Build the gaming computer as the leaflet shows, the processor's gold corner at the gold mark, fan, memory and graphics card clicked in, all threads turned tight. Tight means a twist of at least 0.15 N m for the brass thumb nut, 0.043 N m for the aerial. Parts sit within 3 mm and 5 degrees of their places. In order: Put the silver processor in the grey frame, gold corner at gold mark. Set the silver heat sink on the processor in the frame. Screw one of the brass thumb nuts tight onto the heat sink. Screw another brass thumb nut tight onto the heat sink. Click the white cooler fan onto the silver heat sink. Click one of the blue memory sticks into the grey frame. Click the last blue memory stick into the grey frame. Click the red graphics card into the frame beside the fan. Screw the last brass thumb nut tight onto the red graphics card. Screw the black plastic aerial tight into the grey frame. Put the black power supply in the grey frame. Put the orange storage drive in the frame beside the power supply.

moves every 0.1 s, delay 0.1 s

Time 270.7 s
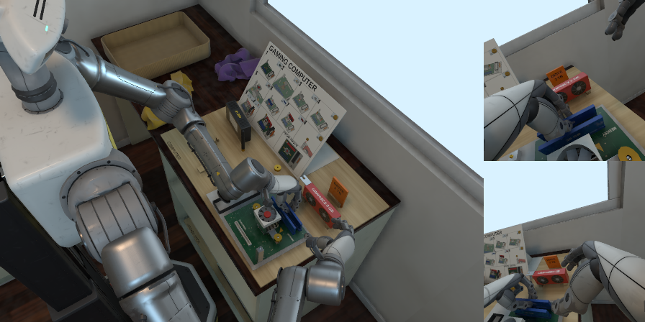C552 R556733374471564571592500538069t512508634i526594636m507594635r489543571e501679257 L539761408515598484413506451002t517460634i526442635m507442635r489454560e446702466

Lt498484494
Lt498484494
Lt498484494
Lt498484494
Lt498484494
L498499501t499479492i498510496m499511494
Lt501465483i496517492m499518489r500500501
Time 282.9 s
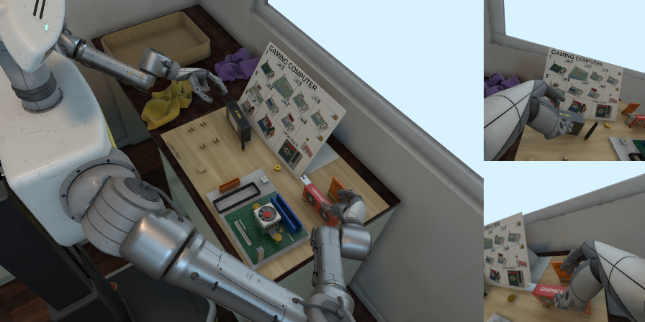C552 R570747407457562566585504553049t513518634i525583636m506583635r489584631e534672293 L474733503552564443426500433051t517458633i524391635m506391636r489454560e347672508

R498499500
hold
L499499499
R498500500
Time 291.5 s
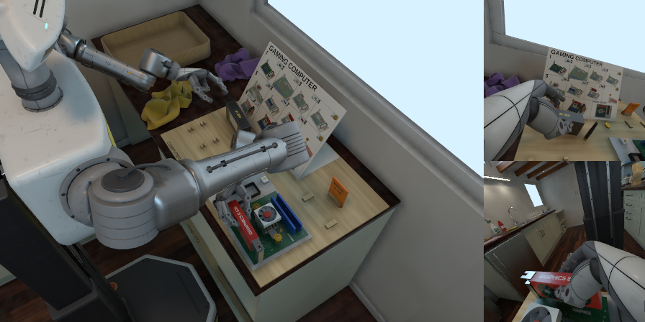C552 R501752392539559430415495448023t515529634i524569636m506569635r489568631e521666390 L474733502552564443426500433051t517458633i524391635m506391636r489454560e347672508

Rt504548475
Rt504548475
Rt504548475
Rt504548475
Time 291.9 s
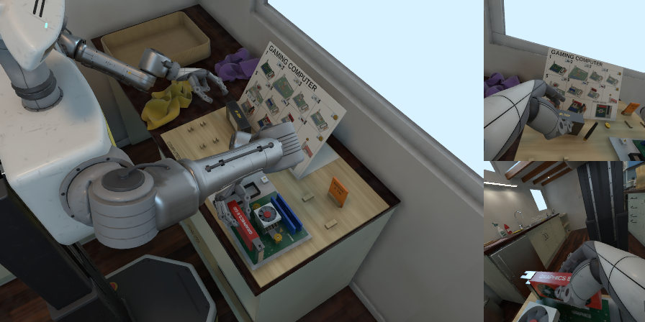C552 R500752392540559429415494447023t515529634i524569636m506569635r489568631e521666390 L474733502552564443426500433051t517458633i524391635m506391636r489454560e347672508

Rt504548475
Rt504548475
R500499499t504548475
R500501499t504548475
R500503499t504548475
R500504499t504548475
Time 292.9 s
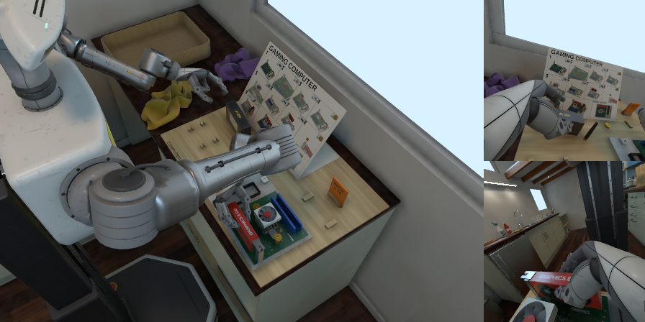C552 R501755393540558429415495448023t515529634i524569636m506569635r489568631e519669391 L474733502552564443426500433051t517458633i524391635m506391636r489454560e347672508

R499504498t503548475
R500505498t503548475
R500506498501500501500t503548476
R500507497t503548476
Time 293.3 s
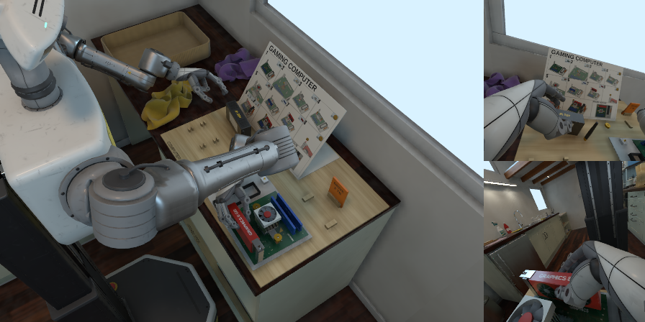C552 R500757393540558429415494447023t515529634i524569636m506569635r489568631e518670391 L474733502552564443426500433051t517458633i524391635m506391636r489454560e347672508

R500508497t503548476i497469486
R500510497t506548476r500493498
R500511497t506547476
R499510498t506547476
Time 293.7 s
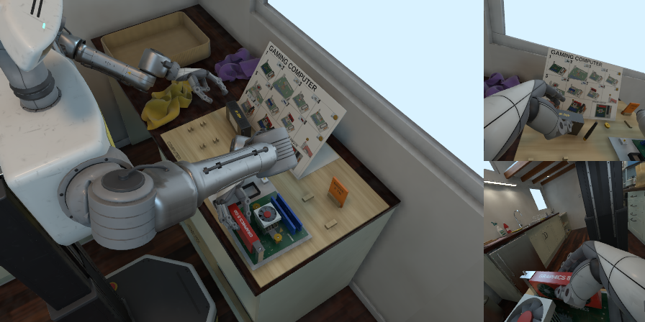C552 R501758393540558429415495448023t515530634i525569636m507569635r489568631e518671391 L474733502552564443426500433051t517458633i524391635m506391636r489454560e347672508

R500499500500500500500t506547476
Rt506547476
Rt506548476
Rt506547476
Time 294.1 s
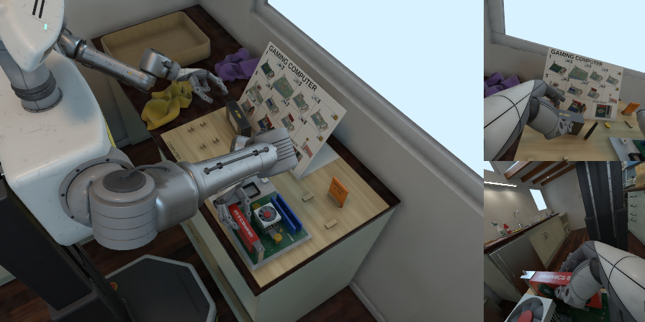C552 R501758393540558429415494448023t515529634i524569636m506569635r489568631e518671391 L475733502552564443426500433051t517458633i524391635m506391636r489454560e347672508

Rt506547476
Rt506548476
R500499499t506548476
Rt506548476
Rt506548476
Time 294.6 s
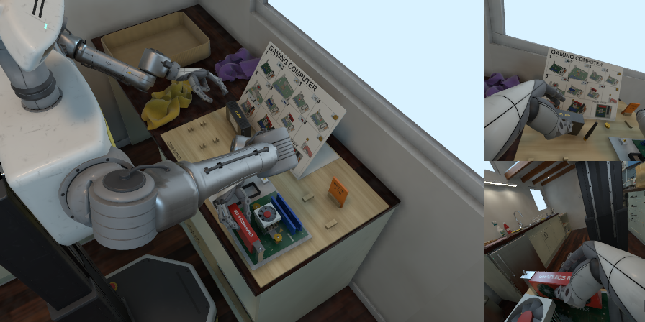C552 R501757393540558429415494448023t515529634i524569636m506569635r489568631e518671391 L474733502552564443426500433051t517458633i524391635m506391636r489454560e347672508

Rt506548476
Rt506548476
Rt506548476
Rt506548476
Rt506548476
Rt505542481i498474489m500488495r500494498
Rt502519495i499489497m500495498r500497499
R500499498t500499500i499500500m499500500r500501500
R500499498i498501500m499500500
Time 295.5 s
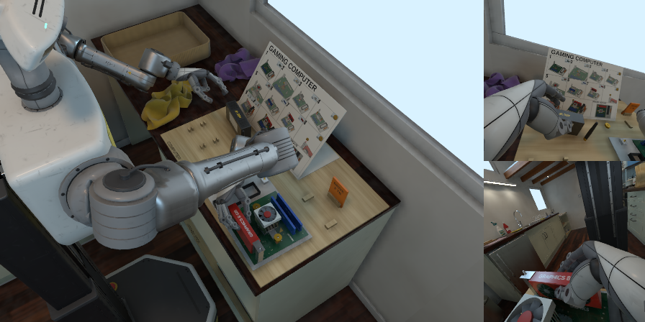C552 R501757393540558429415495448026t515528634i525570636m506570635r489569631e518671391 L474733502552564443426500433051t517458633i524391635m506391636r489454560e347672508

Ri499501500m500501500r500501500
Rt500500499r500501500
Rt500499500i499502500m500502500r500502500
Rt499496499i500506499m500506499r500506500
Rt499496500i500506499m500507500r500507500
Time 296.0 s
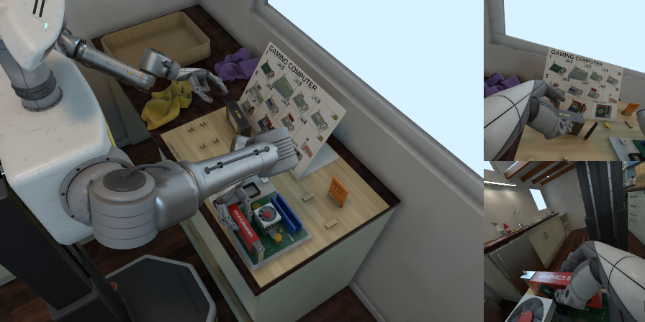C552 R501757393540558429415494448032t514525634i524574636m506573635r489573632e518671391 L474733502552564443426500433051t517458633i524391635m506391636r489454560e347672508

Rt500498500i501504499m500504500r500505500
Rt500501501i501501500
Ri501499500
hold
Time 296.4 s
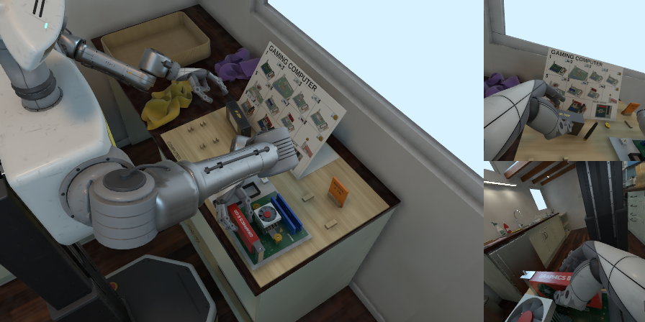C552 R501757393540558429415494448037t514524634i525577635m506577635r489577632e518671391 L474733502552564443426500433051t517458633i524391635m506391636r489454560e347672508

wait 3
Lt498509503i498499500m500511500
Lt495526504i495498499m499537488r500501503
Lt493540502i493497499m500554464r500502506
Lt494537498i494497499m501544451r500502509
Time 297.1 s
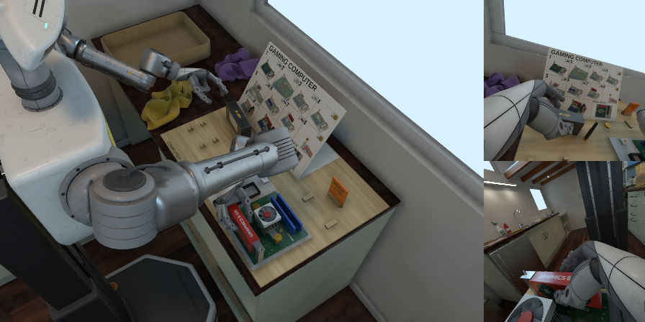C552 R501757393540558429415494448036t514524634i525577635m506577635r489577632e518671391 L474733502552564443426500433055t514476637i521390635m505420628r489455562e347672508

Lt496527496m502521460r500502507
Lr500501505
hold
hold
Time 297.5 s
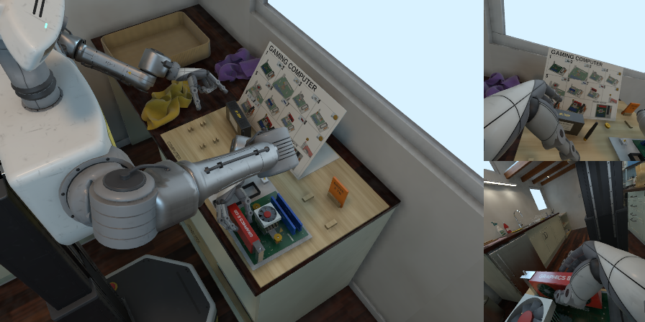C552 R501757393540558429415494448036t514524634i525577635m506577635r489577632e518671391 L474733502552564443426500433073t509509633i516387634m507453581r489457571e347672508

R500488498500501500500 L509503491503504502500t501496501i500503501
R500475497500503500500 L520507483507509505500t501492501i500506502
R502463491501511500500 L532510475511515508500t502490500i500509501
R503458483501519500500 L539513470514518510500t502490500i500510500
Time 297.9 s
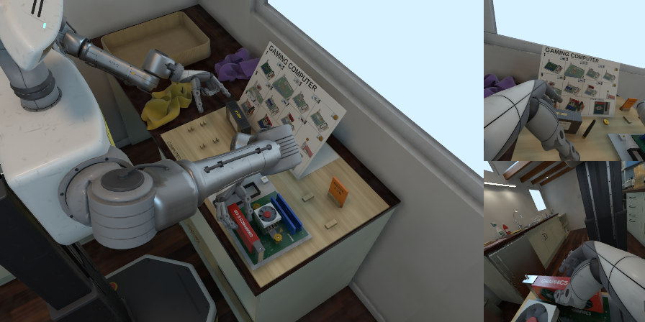C552 R500751392538558428413495450036t514524634i525577635m506577635r489578632e525663387 L480736498544570443420501439065t510504634i516392636m507453580r489457571e359670514

R504462476500526500500 L543514465517521510500t502490500i500510500
R504470472500531500500 L544515463518522509500t502490500i500509499
R503478471500533500500 L543515462519522508500t502490500i500510500
R503483470500533500500 L543516462520522506500t502490500i500510500e588485500
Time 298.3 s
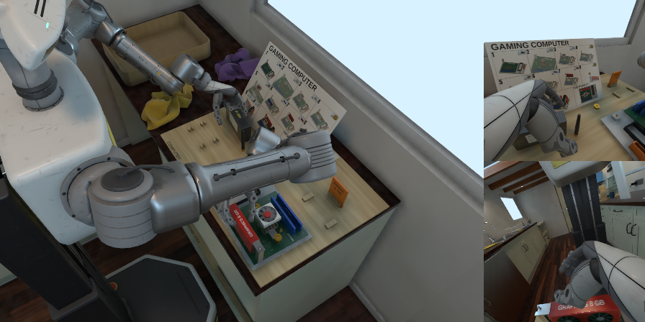C552 R501736382509560420401496486036t514524634i525577635m506577635r489578632e541653366 L497744484517586453406501467045t512491634i516406635m507453580r489457571e392663521

R503486470500533500500 L543517461520522504500t502490500i500510500
R503487469500533500500 L543518462521521503500t501491500i500510500
R503488469500533500500 L542520462520520502500t500491499i501511499m500500499r500499499
R504488469501533500500 L540522463519520500500t499504500i500501500m500500499r500499500
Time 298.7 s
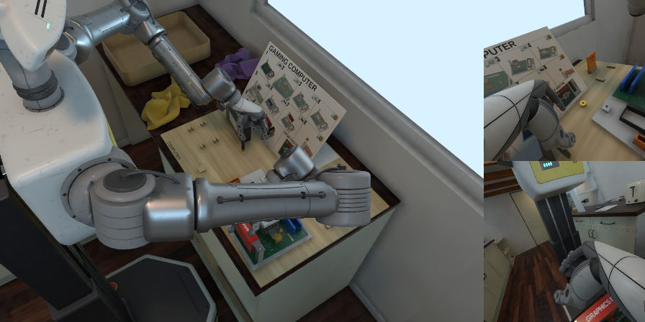C552 R501730371472560425405497532036t514524634i525577635m506577635r489578632e548647335 L515753469501597477400500498027t514479634i516419635m507453580r489457571e425660515

R505489470501533500500 L535523467516517498500t500503500i500501500m500500501
R507490472500533500500 L529524474512513498500t500500501m500500501r500500501
R511492475500533500500 L518521484507508498500t501485498i501514497m500500499r500500499e528513476
R515493478500532500500 L510516492504504499500t503469492i504530491m500500496r500500497e515511484
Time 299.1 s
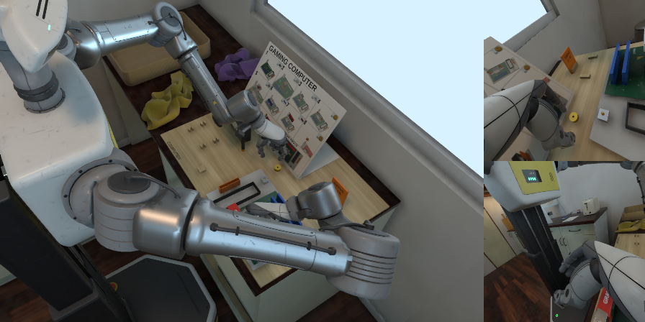C552 R503726360442561447431496572036t514524634i525577635m506577635r489578632e545641303 L530764457499600498402499521025t514479634i517422635m507453580r489456571e444665503

R520496481500532499500 L503509498501501499500t500498500i500500501m500499500r500501500e505509492
R524498484499532499500 Lt498512502i498485503m500500502
R529500487499532500500 Li497481504r500500502
R532502490500532500500
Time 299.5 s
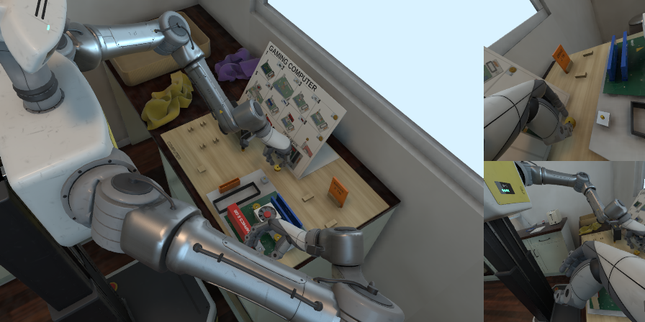C552 R512724354424562478471497596036t514524634i525577635m506577635r489578632e536637282 L532767456500600500403500523018t515473633i517425635m507453580r489457571e445667501

R537504493500532499500e484496474
R541505495499532499500
R543507497499532499500
R543508499499532499500
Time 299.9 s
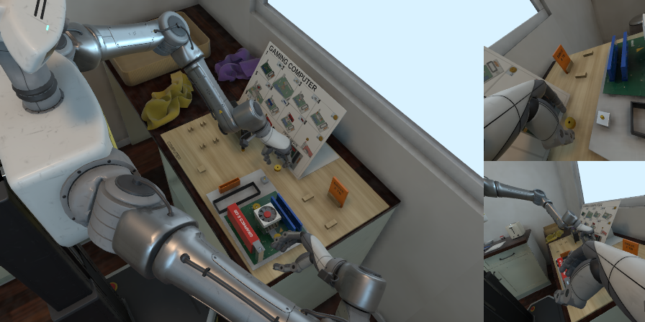C552 R529726352423562514517498599036t514524634i525577635m506577635r489578632e530636271 L532767456500600500403500523024t514477634i516422635m507453580r489456571e445667501

R543508500499532499500
R543507500499533498500
R543507500499533498500
R542507501499532499500
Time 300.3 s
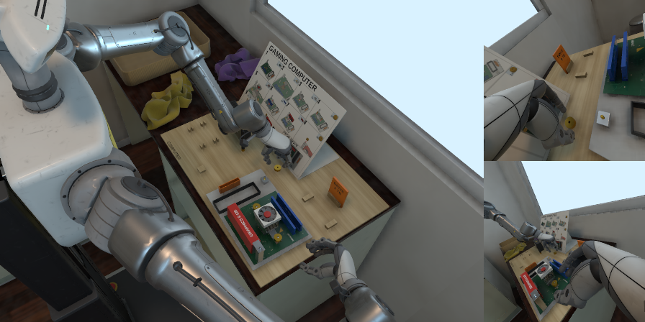C552 R549729353438563547559499580036t514524634i525576635m506577635r489578632e524637265 L532767456500600500403500523024t514477634i516422635m507453580r489456571e445667501

R541508501499531499500
R537507501499529499500
R529506501499524499500
R520504501499517499500
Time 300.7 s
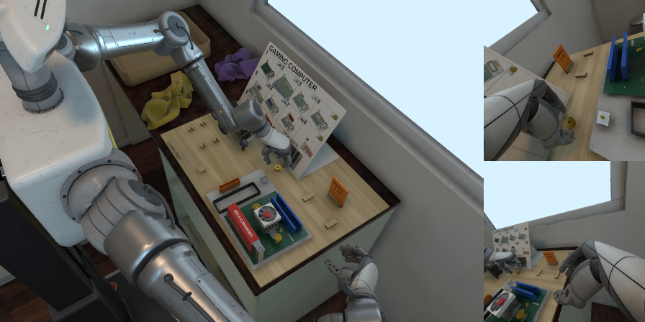C552 R567732354462564567587500549036t514524634i525576635m506577635r489578632e519644260 L532767456500600500403500523024t514477634i516422635m507453580r489456571e445667501

R510502501500510499500e491517494
Re496509498
hold
R498500501499500500500
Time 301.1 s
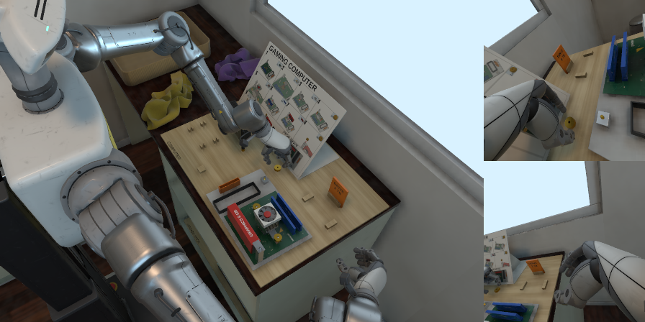C552 R571733354471564571592500538036t514524634i525576635m506577635r489578632e516648258 L531767456500600500403500523024t514477634i516422635m507453580r489456571e445667501

hold
hold
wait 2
L498499501
R497498503 L498499502
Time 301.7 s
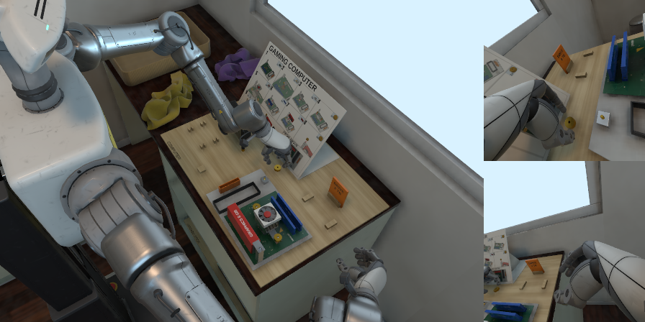C552 R571734354471564571592500538036t514524634i525576635m506577635r489578632e516648258 L531767456500600500403500523024t514477634i516422635m507453580r489456571e444667501

hold
hold
hold
L500506500
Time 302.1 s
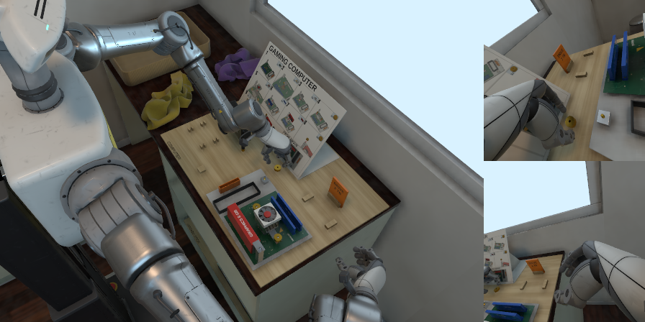C552 R571734355471564571592500538036t514524634i525576635m506577635r489578632e516649258 L531767457500600500403500523024t514477634i516422635m507453580r489456571e444667501

L502512500
L502513500
L501510500
L499506501
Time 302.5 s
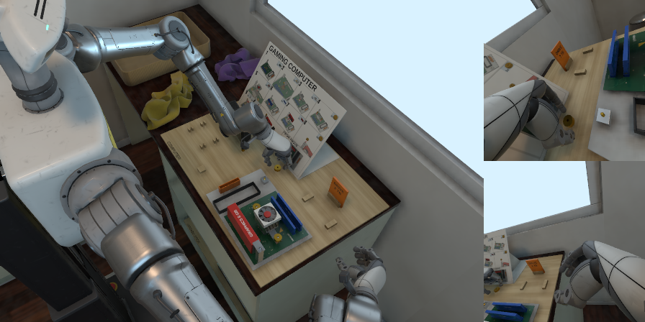C552 R571734355471564571592500538036t514524634i525576635m506577635r489578632e516649258 L533772457500600500403500523024t514477634i516422635m507453580r489456571e445671499

hold
L499499501
hold
Lt500499500i500501500
Lt501496500i500504500
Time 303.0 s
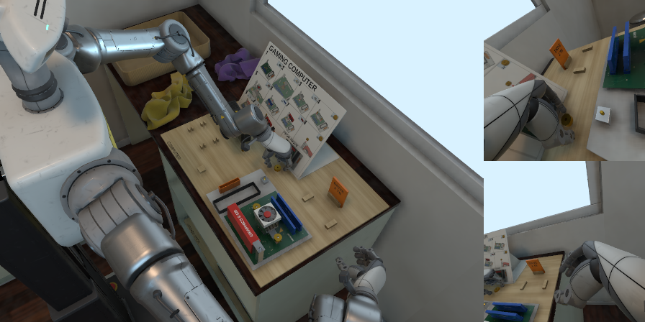C552 R571733355471564571592500538036t514524634i525576635m506577635r489578632e516649258 L533773457500600500403500523023t514477634i516422635m507453580r489456571e445672498

hold
Lt501496500i500504500
Li500504500
Lt501497500i500504500
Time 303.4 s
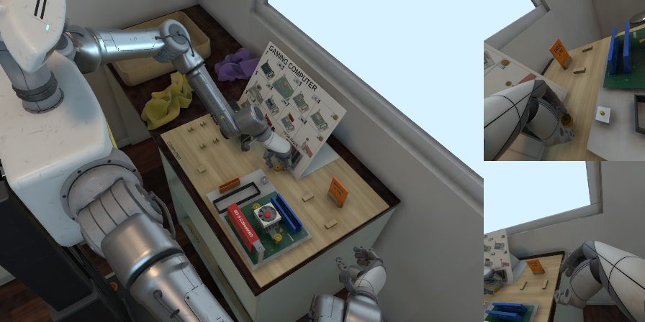C552 R571733355471564571592500538036t514524634i525576635m506577635r489578632e516649258 L533773457500600500403500523016t515472634i517426635m507453580r489456571e445672498

Li500504500
Lt501497500i500504500
Li500505500
Lt500497501i500505500
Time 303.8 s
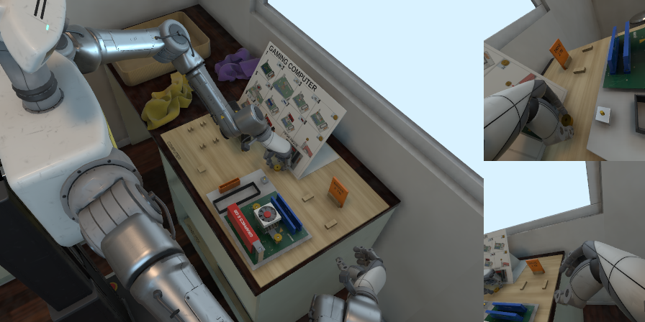C552 R571734355471564571592500538036t514524634i525576635m506577635r489578632e516649258 L533773457500600500403500523012t515469634i517431636m507453580r489456571e445672498

Lt500501501i500501500
Lt500495499i501506498m500500499r500500499
Lt501488496i502512496m500500496r500500497
Lt501483495i502516495r500500497
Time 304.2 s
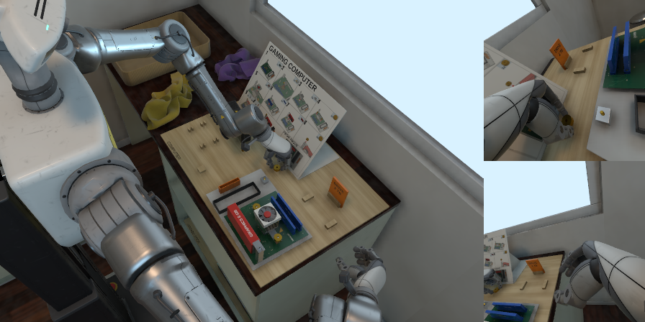C552 R571734355471564571592500538036t514524634i525576635m506577635r489578632e516649258 L533773457500600500403500523010t515469634i517433635m507453579r489456570e445672498

Lt501484495m500500496r500500497
Lt501484495i502516495m500500497r500500497
Lt501484495m500500497r500500497
Lt501484495m500500497r500500497
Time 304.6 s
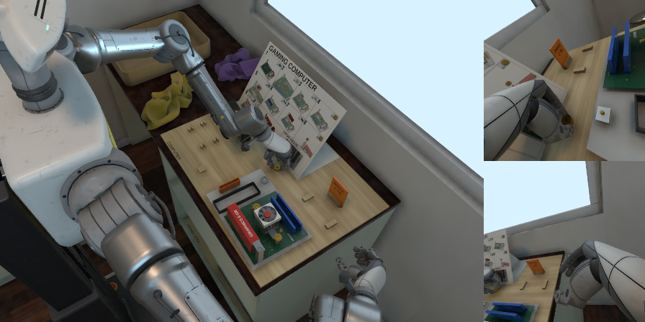C552 R571733355471564571592500538036t514524634i525576635m506577635r489578632e516649258 L533773457500600500403500523008t516467634i517433635m507453574r489456566e445672498

Lt501485495m500500497r500499497
L499497499t501485495m500500497r500499497
L498488496t501485496m500500497r500499497
L496476490t501485496m500500497
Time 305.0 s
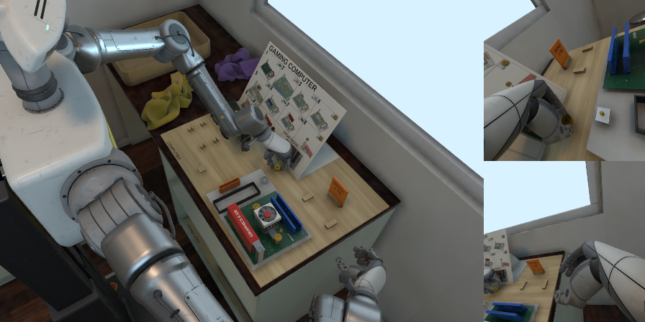C552 R571734355471564571592500538036t514524634i525576635m506577635r489578632e516649258 L533771456500600500403500523008t516467633i517433635m507453570r489455562e445671499

L493468475t501485496m500499498r500499498
L490466461t501484495m500499498
L489466451t501484495r499499499e517482495
L488468448t501484495
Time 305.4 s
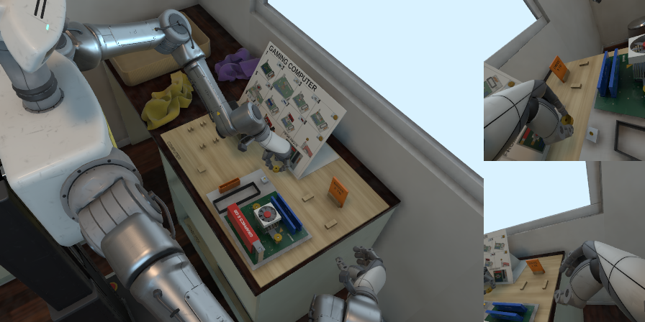C552 R571733355471564571592500538036t514524634i525576635m506577635r489578632e516649258 L529758442501600500403501523009t516467634i517433635m507452568r489454560e448664500

L488470445500501501500t501484495r500499500
L487473444t501484495
L487476443t501484495e524497478
L486480442t501484495e525500474
